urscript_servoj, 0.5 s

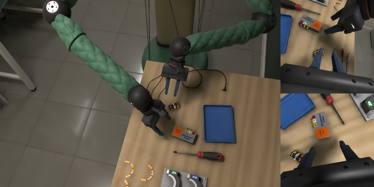R joints 71 32 -92 81 -95 47 -21, 903 -56 60, 20 45 -87, 92 -40 0, 72. L joints 34 22 -53 110 -164 80 49, 764 -27 105, 60 -19 -78, -20 -98 8, 28. Torso joints 845. Camera 1416 -23 1264, -49 -11 -87, -5 99 -9
servoj([1.2361, 0.5626, -1.6138, 1.4135, -1.6529, 0.8121, -0.3623]) # right
rq_move(88) # right
servoj([0.5883, 0.3880, -0.9235, 1.9125, -2.8663, 1.3959, 0.8479]) # left
rq_move(190) # left
set_torso([0.845])

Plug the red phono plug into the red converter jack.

servoj([1.2215, 0.4430, -1.6253, 1.2998, -1.6349, 0.7927, -0.3901]) # right
